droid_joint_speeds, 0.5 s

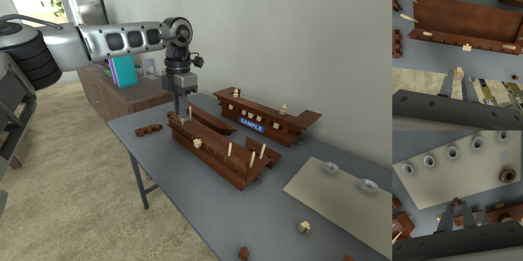R joints 122 50 -117 80 -70 92 56, 497 -328 1017, 0 0 -100, -50 -87 0, 19. L joints 115 41 -107 76 -72 94 3, 520 264 1017, 0 0 -100, -50 -87 0, 19. Torso joints 353. Base. Head 24 33. Camera 122 37 1246, 77 34 -54, 40 -91 0

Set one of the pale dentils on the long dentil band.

[0.00, 0.01, 0.00, 0.00, 0.00, 0.00, 0.00, 1.00, -0.01, -0.01, 0.00, -0.01, 0.00, 0.00, 0.00, 1.00, 0.000, 0.076, 0.003, 0.159, 0.00, 0.00]
